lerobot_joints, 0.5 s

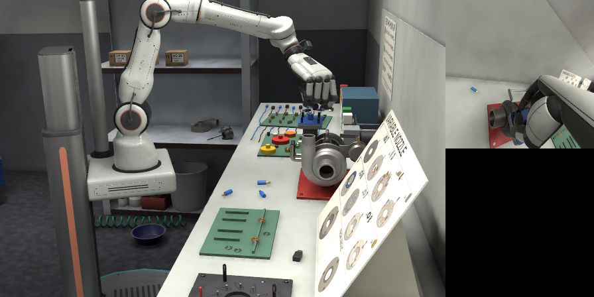R joints 9 10 96 -57 63 54, 652 -199 1030, 3 -5 -100, 48 -88 6, 1, tips 25 50 154, 26 81 157, 9 63 91, -14 60 82, -31 59 74. Torso joints 427. Base. Camera 27 -1835 1450, 17 94 -30, 98 -19 -3
{"j1.pos": 9.0, "j2.pos": 10.3, "j3.pos": 95.7, "j4.pos": -56.6, "j5.pos": 63.0, "j6.pos": 53.8, "grip.pos": 1, "thumb_x.pos": 24.8, "thumb_y.pos": 50.0, "thumb_z.pos": 154.1, "index_x.pos": 25.7, "index_y.pos": 81.0, "index_z.pos": 156.6, "middle_x.pos": 9.4, "middle_y.pos": 63.2, "middle_z.pos": 91.4, "ring_x.pos": -14.1, "ring_y.pos": 60.4, "ring_z.pos": 81.5, "little_x.pos": -30.8, "little_y.pos": 58.7, "little_z.pos": 74.3, "t1.pos": 426.8, "forward.pos": 0.0, "left.pos": 0.0, "turn_left.pos": 0.0}

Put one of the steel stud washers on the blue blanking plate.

{"j1.pos": 9.1, "j2.pos": 10.9, "j3.pos": 96.3, "j4.pos": -56.9, "j5.pos": 62.1, "j6.pos": 55.1, "grip.pos": 0, "thumb_x.pos": 25.3, "thumb_y.pos": 53.4, "thumb_z.pos": 152.9, "index_x.pos": 26.1, "index_y.pos": 77.2, "index_z.pos": 154.7, "middle_x.pos": 9.4, "middle_y.pos": 62.4, "middle_z.pos": 92.0, "ring_x.pos": -14.3, "ring_y.pos": 60.7, "ring_z.pos": 81.2, "little_x.pos": -29.8, "little_y.pos": 57.8, "little_z.pos": 75.1, "t1.pos": 426.8, "forward.pos": 0.0, "left.pos": 0.0, "turn_left.pos": 0.0}
